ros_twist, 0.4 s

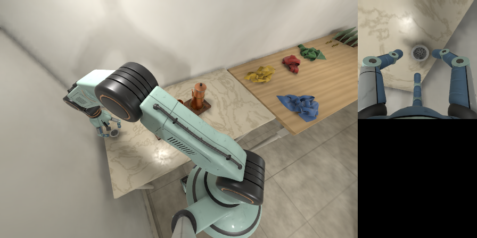R 473 404 87, -1 0 -100, 16 99 -1, 70, tips 0 -43 147, 37 22 147, -37 22 147. Base. Camera 31 182 701, 47 -22 -86, -42 -91 0

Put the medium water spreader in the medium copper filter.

twist: {linear: {x: 0.006, y: 0.025, z: -0.051}, angular: {x: 0.00, y: 0.00, z: 0.00}}
gripper: {position: 0.070}
thumb: {thumb_x: 0.000, thumb_y: 0.000, thumb_z: 0.000}
index: {index_x: 0.000, index_y: 0.000, index_z: 0.000}
middle: {middle_x: 0.000, middle_y: 0.000, middle_z: 0.000}
cmd_vel: {linear: {x: 0.000, y: 0.000}, angular: {z: 0.000}}
